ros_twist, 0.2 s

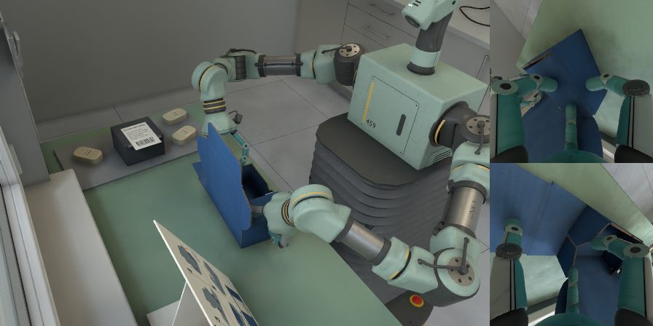R 481 -180 58, 6 50 -86, 9 86 50, 97, tips 0 -88 145, 33 22 141, -35 24 141. L 498 47 70, -6 -67 -74, 7 74 -67, 47, tips 0 32 132, 27 -16 132, -27 -16 132. Base. Camera 955 639 839, -43 -65 -63, -85 52 4

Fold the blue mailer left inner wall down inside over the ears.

right_twist: {linear: {x: 0.000, y: 0.000, z: 0.000}, angular: {x: 0.00, y: 0.00, z: 0.00}}
right_gripper: {position: 0.100}
right_thumb: {thumb_x: 0.000, thumb_y: 0.000, thumb_z: 0.000}
right_index: {index_x: 0.000, index_y: 0.000, index_z: 0.000}
right_middle: {middle_x: 0.000, middle_y: 0.000, middle_z: 0.000}
left_twist: {linear: {x: 0.000, y: 0.000, z: 0.000}, angular: {x: 0.00, y: 0.00, z: 0.00}}
left_gripper: {position: 0.051}
left_thumb: {thumb_x: 0.000, thumb_y: 0.000, thumb_z: 0.000}
left_index: {index_x: 0.006, index_y: -0.001, index_z: 0.001}
left_middle: {middle_x: 0.000, middle_y: 0.000, middle_z: 0.000}
cmd_vel: {linear: {x: 0.000, y: 0.000}, angular: {z: 0.00}}
